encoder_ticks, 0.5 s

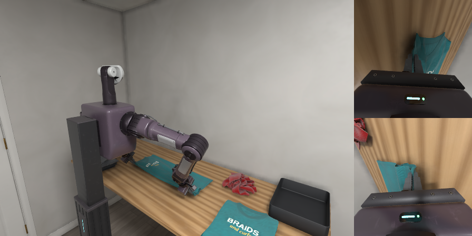R joints 53 81 -117 118 12 -37 -2, 374 -327 35, 58 -2 -81, -81 2 -58, 3. L joints 59 74 -122 118 10 -42 0, 387 283 36, 58 -1 -82, 82 -2 58, 4. Torso joints 823. Base. Camera -476 -916 779, 75 62 -24, 64 -77 0
2646,2965,717,3386,2188,1625,2024,3,2720,2891,660,3392,2161,1575,2053,4,823,0,0,2048

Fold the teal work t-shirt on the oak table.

2627,2962,704,3383,2236,1631,2001,0,2704,2890,648,3390,2203,1579,2029,6,823,0,0,2048
